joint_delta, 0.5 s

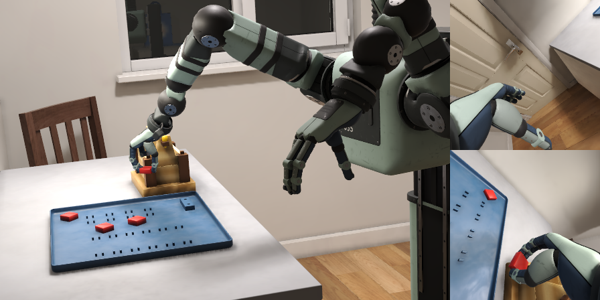R joints 123 2 -58 109 -24 10 24, 415 -551 97, -10 -11 -99, 66 -75 1, 27, tips 13 18 104, 19 57 105, 6 58 105, -8 34 52. L joints 156 -13 -59 121 -56 -13 -14, 436 352 266, 0 0 -100, -100 0 0, 81, tips 13 10 103, 18 -89 104, 3 -89 105, -11 -90 102. Torso joints 683. Base. Camera 974 1257 554, -39 -90 -22, -91 41 -7

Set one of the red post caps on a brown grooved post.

R525490475405599249744485t501517496i499491498m500493498r500500497 L499500500500500500500500 B500500500
